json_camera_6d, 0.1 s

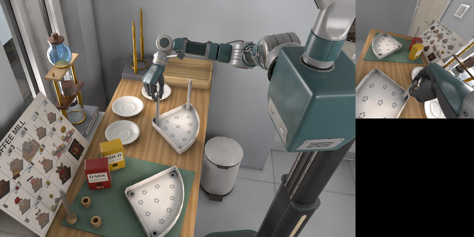R -84 -89 1292, 14 83 53, -68 47 -57, 2, tips 15 35 124, 16 61 125, 6 44 72, -10 40 64, -21 39 58. Base. Camera 993, 5 -73 -69
{"arm": {"position": [-0.084, -0.089, 1.292], "rotation": [0.724, 0.284, -0.628, -0.676, 0.472, -0.566], "gripper": 0.002, "thumb": [0.015, 0.035, 0.124], "index": [0.016, 0.061, 0.125], "middle": [0.006, 0.044, 0.072], "ring": [-0.010, 0.040, 0.064], "little": [-0.021, 0.039, 0.058]}, "base": [0.000, 0.000, 0.000]}

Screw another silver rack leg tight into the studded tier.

{"arm": {"position": [-0.085, -0.090, 1.293], "rotation": [0.625, 0.343, -0.701, -0.773, 0.398, -0.495], "gripper": 0.000, "thumb": [0.016, 0.048, 0.119], "index": [0.018, 0.045, 0.120], "middle": [0.006, 0.044, 0.069], "ring": [-0.010, 0.040, 0.061], "little": [-0.020, 0.039, 0.056]}, "base": [0.000, 0.000, 0.000]}
